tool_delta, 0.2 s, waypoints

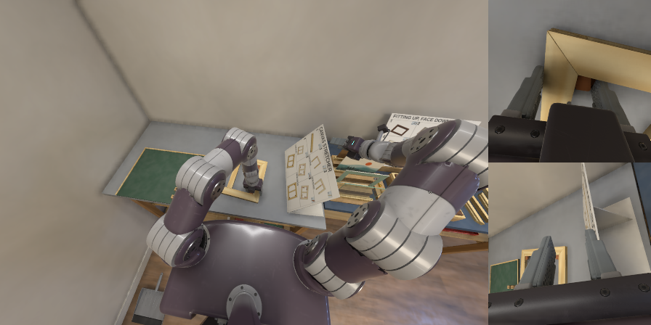R 400 532 457, -28 62 74, 86 50 -9, 40. L 59 860 379, 14 99 -4, -95 14 27, 64. Base. Camera 879, 0 83 56, 100 0 0

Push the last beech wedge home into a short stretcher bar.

R500500500 L500497502500500500493 B500500500
